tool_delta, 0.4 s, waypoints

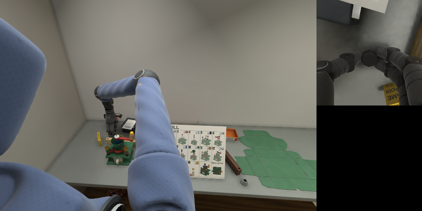R -353 764 898, 0 100 0, -7 0 -100, 23, tips 0 -26 176, 15 19 178, -15 21 178. Base. Camera 798, 0 51 86, 100 1 0

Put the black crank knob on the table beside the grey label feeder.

R499500508500500500485t500511496i500492497m500490497 B500500500
